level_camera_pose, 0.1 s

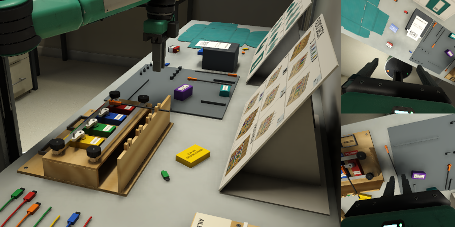R -20 311 938, 0 100 0, 28 0 96, 20. L 35 112 1408, 0 100 0, 0 0 -100, 110. Base. Camera 431, 1 43 90, 100 -3 0
R495578485500600500528500596020 L509528602500600500500500400110 B500500500

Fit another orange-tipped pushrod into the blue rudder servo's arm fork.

R504579499499600500528500596020
